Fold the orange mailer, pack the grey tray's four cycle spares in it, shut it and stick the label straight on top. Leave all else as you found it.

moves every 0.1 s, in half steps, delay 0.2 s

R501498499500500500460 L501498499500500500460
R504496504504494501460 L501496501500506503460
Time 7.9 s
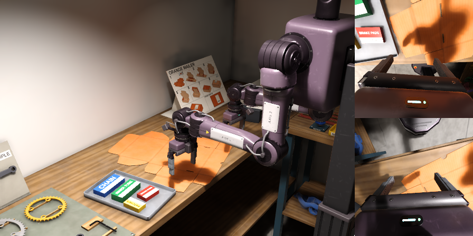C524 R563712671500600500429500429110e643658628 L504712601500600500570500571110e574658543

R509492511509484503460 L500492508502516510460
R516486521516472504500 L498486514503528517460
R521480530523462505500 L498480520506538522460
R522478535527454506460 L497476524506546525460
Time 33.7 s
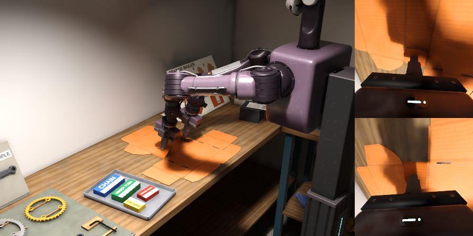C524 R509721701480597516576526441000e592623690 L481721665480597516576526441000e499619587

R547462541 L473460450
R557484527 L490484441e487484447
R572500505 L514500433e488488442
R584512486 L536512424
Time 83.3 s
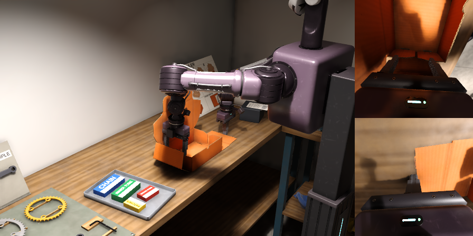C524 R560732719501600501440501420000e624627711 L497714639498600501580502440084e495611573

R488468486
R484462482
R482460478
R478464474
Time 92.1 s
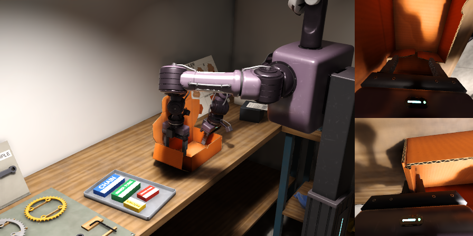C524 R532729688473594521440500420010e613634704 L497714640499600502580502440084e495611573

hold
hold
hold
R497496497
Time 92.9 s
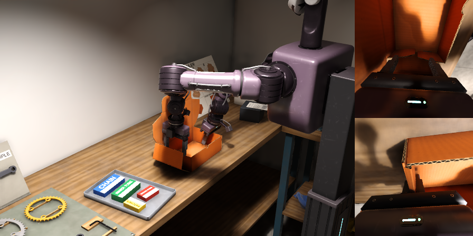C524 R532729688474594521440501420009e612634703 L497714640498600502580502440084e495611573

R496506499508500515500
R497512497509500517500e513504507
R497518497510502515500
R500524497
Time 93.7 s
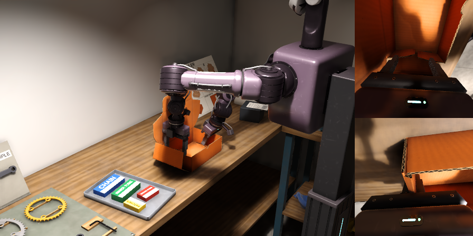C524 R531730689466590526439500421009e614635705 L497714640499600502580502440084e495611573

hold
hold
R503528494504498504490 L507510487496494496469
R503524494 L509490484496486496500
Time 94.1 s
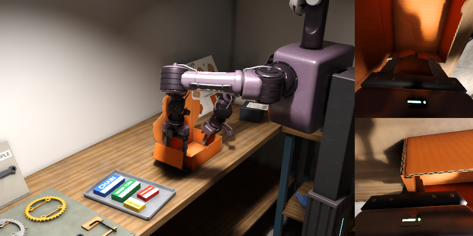C524 R531730689466590526439500421010e614635704 L497714640499600502580502440084e495611574

L511460483497478497500
L509432484500472500500
L507434481504464493500
L498450476509458484500
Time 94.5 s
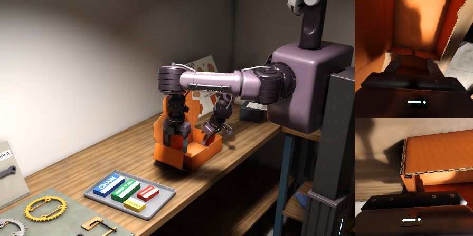C524 R531730689466590526440500420009e615635705 L499706637500600501588500453058e495609569

L492462471516452477500
L489472468519450474500
L483482468519450474500
L482490472519450471500e516510419
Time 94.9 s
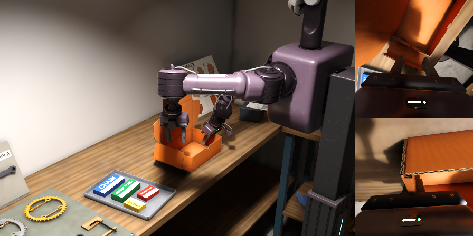C524 R531730689466590526440500420009e615635705 L497697631513598514598489487053e495609550

L482500475517454464500
L482510478513460457500
L481522482513464454500
L480528484513464454500
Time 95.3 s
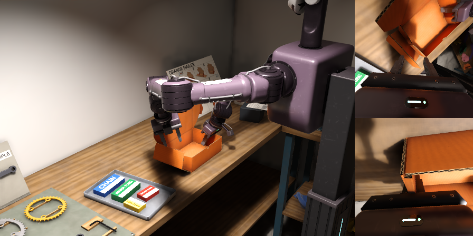C524 R531730689466590526440500420009e615634705 L493697625531589533591462518053e499612535

L478532482511464453500
L477532484513464452500
L476532485513464454500
L476532485511464456500
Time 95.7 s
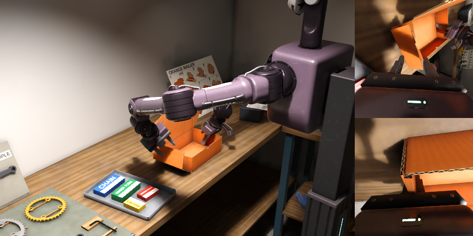C524 R531730689466590526440500420009e615634705 L488703621548570552563430535053e501618533

L480526489510470463500
L486516492508480474500
L493508496504490487500
hold
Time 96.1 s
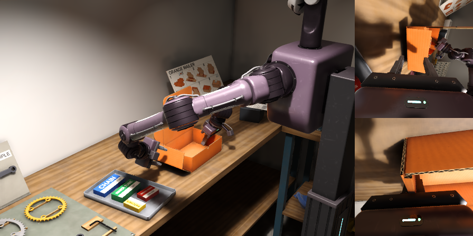C524 R531730689466590526440500420009e615634705 L483709618552551568532414540053e502625533

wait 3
L500500500
L499500501
hold
hold
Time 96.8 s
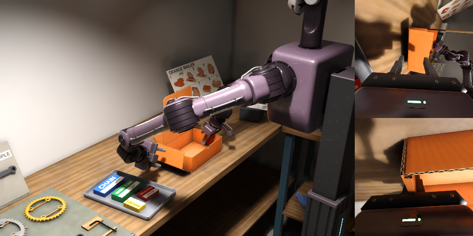C524 R531730689466590526440500420009e615634705 L483710618552550569530413540053e502625533

hold
L514508511500498500500
L526518522500496500500
L529524530
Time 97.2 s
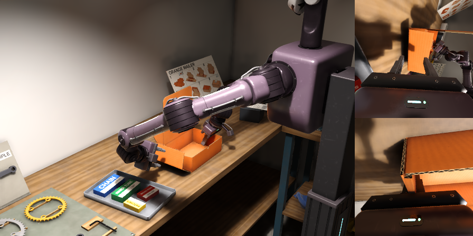C524 R531730689466590526440500420009e615634705 L484710619552550569530413540053e502626533

L528526535
L528526537
L528524537497500500500
L525508535486500509500e495492511
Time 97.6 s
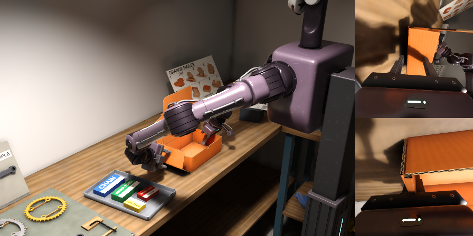C524 R531730689466590526440500420009e615634705 L490716626551550570530413540053e502630535

L522490529474500519500e492472503
L519484526468500525500e489468506
L518490522464500527500e488476519
L518494522461500527500
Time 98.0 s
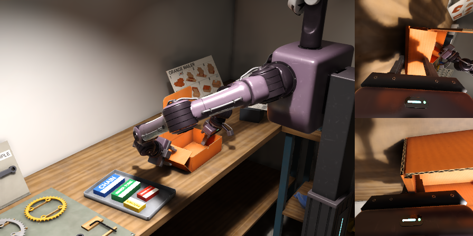C524 R531730689466590526440500420009e615635705 L495716633544567560539425554053e500626536

L519496523460502528500
L518500525461502529500
L516502524463500528500
L516504524461500527500
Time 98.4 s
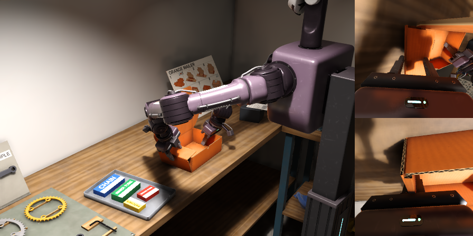C524 R531730689466590526440500420009e615634705 L499715638527589537553454572053e497623546

L515508522461500527500
L509516514470500524500e497494591
L503524506478500520500
L499530501486500520500
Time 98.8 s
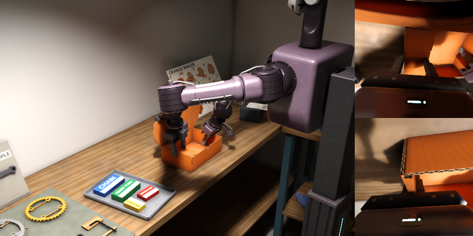C524 R531730689466590526440500420009e614635705 L502716642508599511558486580053e495622565

L496530502494500521500
L493530502504498523500
L492528503511498521500
L496516502509500511500
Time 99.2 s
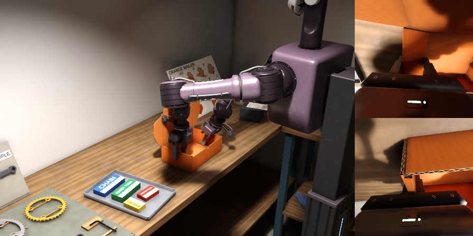C524 R531730689466590526440500420009e615635705 L501723643491599506559500581053e496624572

L497506500504500504500
hold
L500500500500500500497
L499502499501500501490
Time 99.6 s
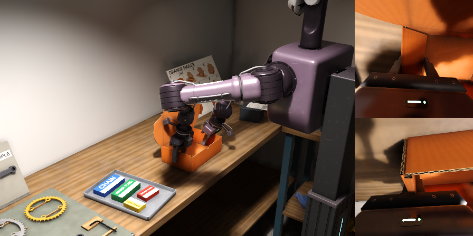C524 R531730689466590526440500420009e615635705 L500725643486598510559500581053e496625570

L483516489510502515490
L470528480519502526490
L474520481513498521500
L486506489505498510460
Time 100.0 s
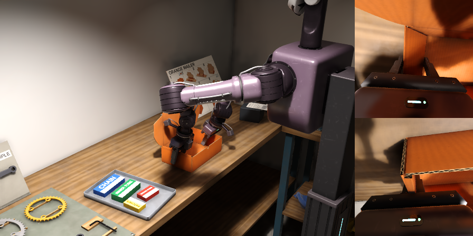C524 R531730689465590526440500420009e615635705 L497728642476595518560500580045e496626565

L493502496500500503460
L493500496499500501460
hold
hold
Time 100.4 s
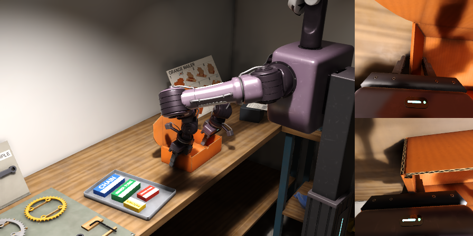C524 R531730688466590526440500420009e614635704 L496729641473594520560500580045e496627563

L494500495499498501464
hold
R509524503504500504500
L502498504501500501500
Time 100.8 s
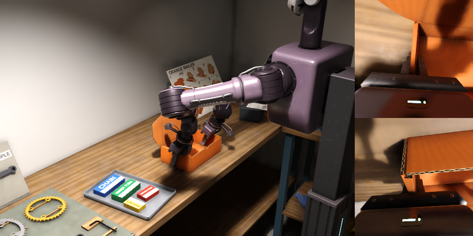C524 R530730688465590526440500420009e614635704 L495729640473594520559500581012e496627563

L502498504
hold
hold
hold
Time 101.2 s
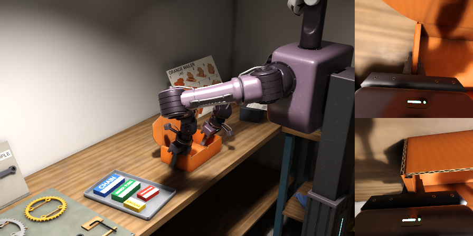C524 R530730688465590526440500420009e614635705 L495729639472594520559501581009e496627563

hold
hold
hold
hold
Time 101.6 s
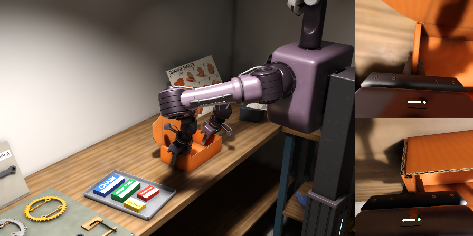C524 R530730688465590526440500420009e614635705 L495729639472594519559501581009e496627563

L503500506506500505505e500498500
L503504506510500512500e500500494
L504508507512500517500
L506514505512500514500
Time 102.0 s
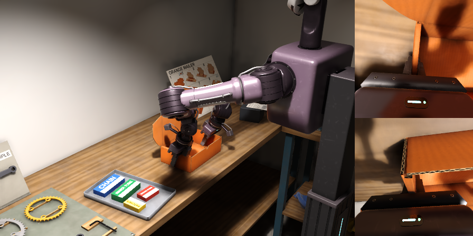C524 R530730688465590526440500420009e614635705 L495730640470593522559500581009e496626562

L506520503509500511505
L506524503
L506526503
hold
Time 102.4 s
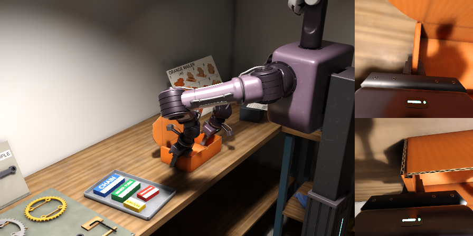C524 R530730688465590526440500420009e614635704 L495730640466591525559500581010e496627561

L509526503
hold
L509526503
hold
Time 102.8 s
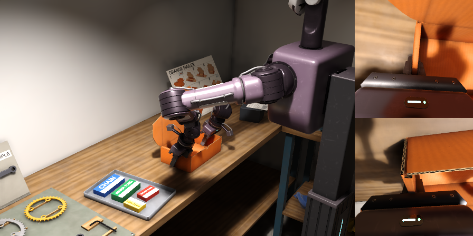C524 R530730688465590526440500420009e614635704 L494730640465590525559500581010e496627561

hold
hold
L509530503
L509534503
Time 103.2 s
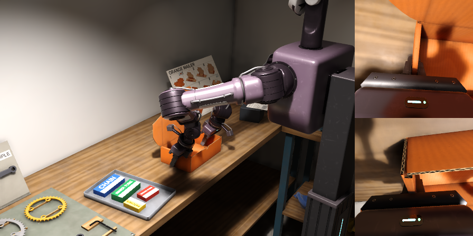C524 R530730688465590526440500420009e614635704 L494730640465590525558500581010e496627561

hold
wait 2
L507534498503502503490
L506534497
hold
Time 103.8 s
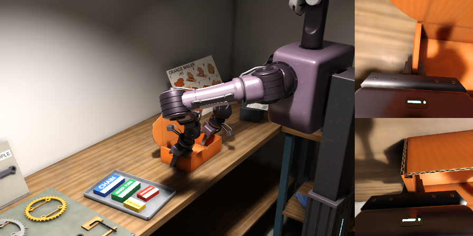C524 R530730688465590526440500420009e614635704 L494730640465590525558500581010e496627561

hold
hold
hold
hold
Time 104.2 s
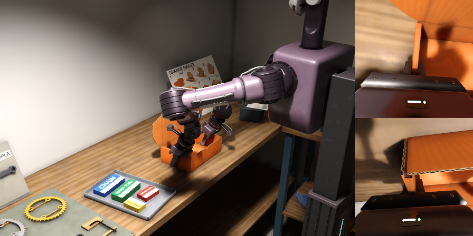C524 R530730688465590526440500420009e614635704 L494730640465590525558500581010e496627561

L503532500507502510505
L499528501510502515500
L499530501
hold
L501532501
hold
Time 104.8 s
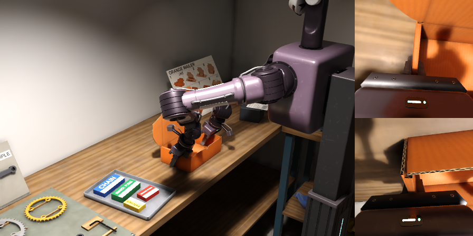C524 R530730688465590526440500420009e614635704 L494730640463589526559500581010e496628560

hold
R504512501504498504523 L503520500504502504523
R500500503 L504506498500502500500
R500486503501498499500 L504492498499502499500
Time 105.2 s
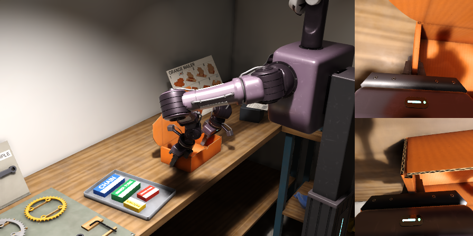C524 R530730688465590526440500420009e614635704 L494730640465590526559500581023e496628560

R500476503498498496500 L503480500499500499500e497486506
R503480497497498497500 L503482497500500500500
L504490498
hold
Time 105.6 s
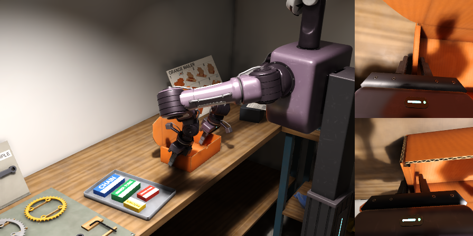C524 R529727689468592524441500419032e614633705 L494727640468592524559500581033e496625560

hold
hold
hold
R504500498
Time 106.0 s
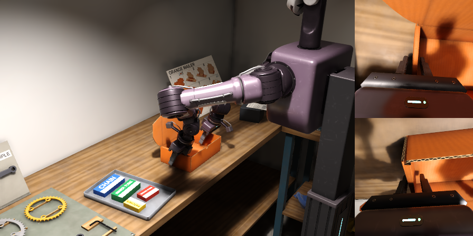C524 R530727688467591524441500419032e614633705 L495727640467591524559500581033e496625560

hold
hold
hold
hold
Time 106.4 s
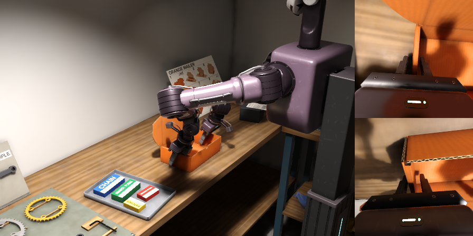C524 R530726688467591524441500419032e614633705 L495727640467591524559500581033e496625560

R503502500
R506502500
hold
hold
hold
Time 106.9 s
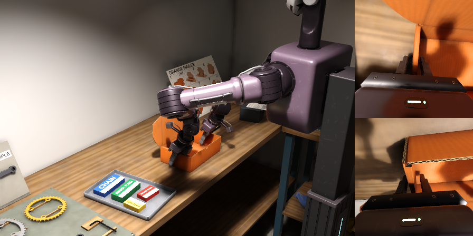C524 R530727688467591524441500419032e614633705 L494727640467591524559500581033e496625560

R504480498496500496503 L504480498496500496538
R506456497493500490500e489472503 L507458496493500490500
R510430495491500486500 L508432494490498485500
R515418495488496483500 L505420489485502481500
R523432502490482482500 L488432481483518484500
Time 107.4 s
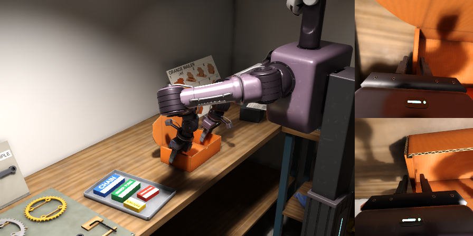C524 R531720688472594521441500419035e613628706 L495721639472594521559500581033e495622559

R529454510494466480500 L471454473483534486500
R533474517497452483500 L452472466483546489500
R535486522498444484500 L444482461483554489500e500478492
R539492523498440484500 L442488456483556489500e499476501
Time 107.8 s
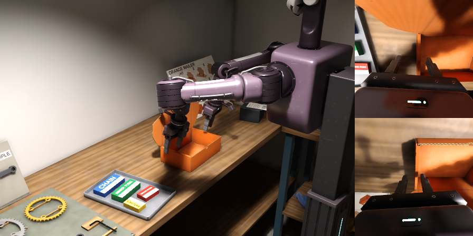C524 R536707689482598511457502410035e615621709 L491708634486598512573502568071e495616555

R540492524498440484500 L442490456484558491500
R538492524498440484500e504474504 L442494456480558492500
R535490524498440487500e497464503 L442498454477556495500e497474544
R529490525498440487500e494468500 L440502449473554499500e497472552
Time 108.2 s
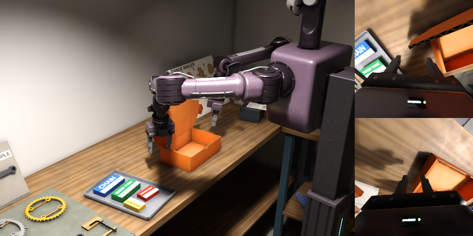C524 R544705695491600503502503400035e619616711 L477706625498600503595501531071e495611556

R525490523500440489500 L438504450470552502500e500486561
R519490518501440496500 L439510448469552504500e502498557
R513490515500440503500 L439512451470552505500e503502552
R513492512500440506500 L435514452476544505500e504508548
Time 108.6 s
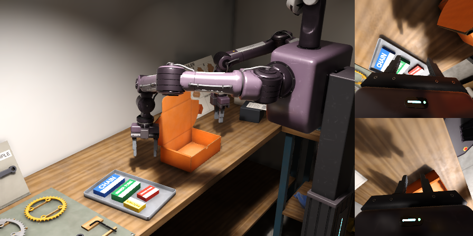C524 R549703700499600500547500412035e619610711 L463707614496598483599502489071e495607566

R510492512500438506500 L428518451483536503500e504518537
R509492514500438506500 L421524453490528502500e502532527
R507490513500440506500 L418528456496520502500
R506492511500440506500 L432524464500512503500
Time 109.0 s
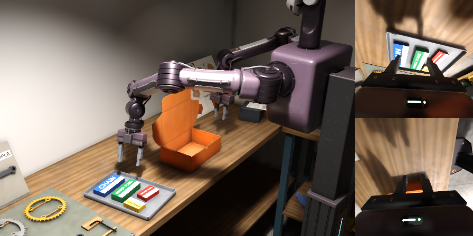C524 R551701703496600499582503443035e624606713 L446711603486594470591500459071e495610573

R505490513500438506500 L454516476501508501500
R506490511500438506500 L480506489
R507490513499438507500
R506490514499440507500
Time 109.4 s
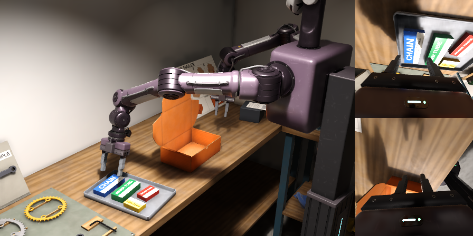C524 R551700706493600496599507487035e627603713 L432716596484594470587500451071e496615576

R506490514500440506500e496482496
R505490510500438506500
R505490510500440506500 L503498497
R506492508500452503500
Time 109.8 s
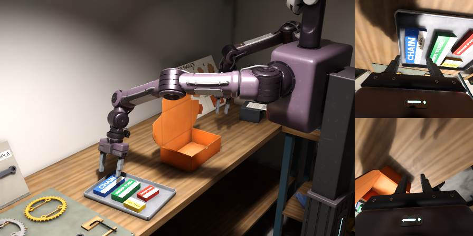C524 R552698709491599492593511534035e628599713 L433716596483594471587500451071e496615575

R506494505500466503500
R503496503500482503500
hold
hold
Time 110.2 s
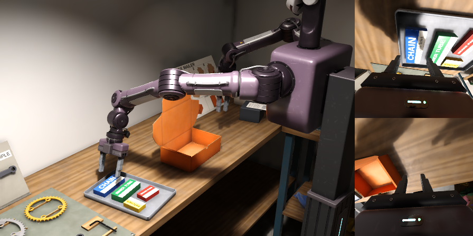C524 R553696710492599489577514562035e628597713 L432716596483594471587500451071e496615575

hold
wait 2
R506498500 L507496498
hold
hold
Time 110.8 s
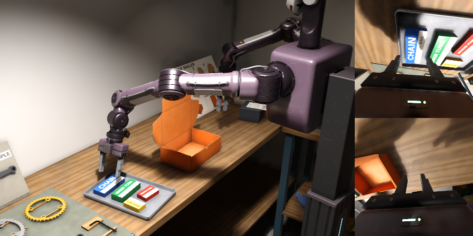C524 R553696710492599489577514563035e628597713 L433716596483594471587500451071e496615575

hold
L506510497500502500497
L506524497
L506536497
L506544497
